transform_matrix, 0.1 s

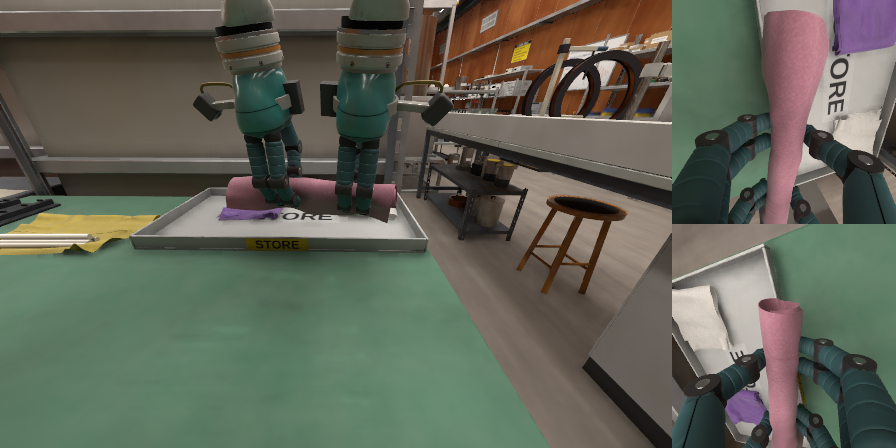R 510 -30 105, 29 1 -96, -94 20 -28, 22, tips 0 -22 145, 12 18 147, -12 18 146. L 530 64 107, 25 -12 -96, 95 -17 27, 22, tips 0 23 146, 12 -16 147, -12 -18 147. Base. Head 0 26. Camera 200 0 211, 90 0 -44, 0 -100 0
right matrix: -0.187 -0.940 0.287 0.510 -0.980 0.199 0.011 -0.030 -0.067 -0.279 -0.958 0.105; gripper: 0.022; thumb: 0.000 -0.022 0.145; index: 0.012 0.018 0.147; middle: -0.012 0.018 0.146
left matrix: 0.194 0.948 0.254 0.530 0.979 -0.169 -0.115 0.064 -0.066 0.271 -0.960 0.107; gripper: 0.022; thumb: 0.000 0.023 0.146; index: 0.012 -0.016 0.147; middle: -0.012 -0.018 0.147
base: 0.000 0.000 0.000
head: -0.002 0.451

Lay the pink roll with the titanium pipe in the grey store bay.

right matrix: -0.194 -0.927 0.320 0.528 -0.979 0.205 0.001 -0.043 -0.066 -0.313 -0.947 0.103; gripper: 0.008; thumb: 0.000 -0.011 0.141; index: 0.012 0.008 0.143; middle: -0.012 0.009 0.144
left matrix: 0.192 0.937 0.292 0.549 0.979 -0.163 -0.121 0.050 -0.066 0.309 -0.949 0.106; gripper: 0.008; thumb: 0.000 0.011 0.142; index: 0.012 -0.005 0.144; middle: -0.012 -0.009 0.144
